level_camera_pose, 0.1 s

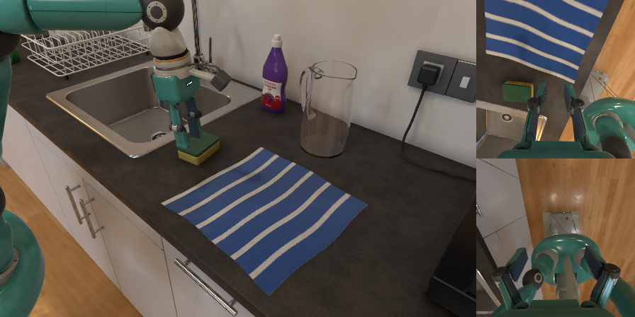R -390 290 191, 0 100 0, -69 0 -73, 96. L -98 358 574, 10 99 -4, -49 2 -87, 31. Camera 1444, 0 58 81, 100 1 0
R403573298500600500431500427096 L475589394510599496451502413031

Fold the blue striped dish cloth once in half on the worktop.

L486593404517599497463504407020
